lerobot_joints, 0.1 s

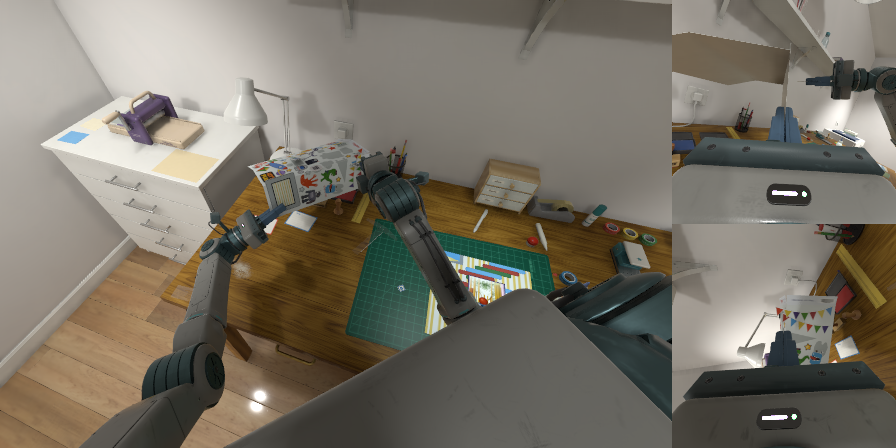R joints 5 18 121 -4 -57 103, 621 -357 357, 92 -20 -33, -36 -10 -93, 0. L joints 35 -14 36 102 -78 -97, 673 -132 256, 12 -94 33, -96 -3 26, 0. Torso joints 880. Head -26 50. Camera 123 -36 836, 57 -28 -77, -43 -90 0
{"right_j1.pos": 4.7, "right_j2.pos": 18.0, "right_j3.pos": 121.0, "right_j4.pos": -4.2, "right_j5.pos": -57.4, "right_j6.pos": 102.7, "right_grip.pos": 0, "left_j1.pos": 35.2, "left_j2.pos": -14.3, "left_j3.pos": 36.1, "left_j4.pos": 102.3, "left_j5.pos": -78.4, "left_j6.pos": -97.3, "left_grip.pos": 0, "t1.pos": 880.1, "pan.pos": -25.7, "tilt.pos": 50.3}

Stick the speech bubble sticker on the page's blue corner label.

{"right_j1.pos": -3.7, "right_j2.pos": 34.0, "right_j3.pos": 119.7, "right_j4.pos": 9.5, "right_j5.pos": -51.4, "right_j6.pos": 102.4, "right_grip.pos": 0, "left_j1.pos": 35.6, "left_j2.pos": -14.2, "left_j3.pos": 35.4, "left_j4.pos": 102.6, "left_j5.pos": -78.5, "left_j6.pos": -97.7, "left_grip.pos": 0, "t1.pos": 880.2, "pan.pos": -25.8, "tilt.pos": 50.3}
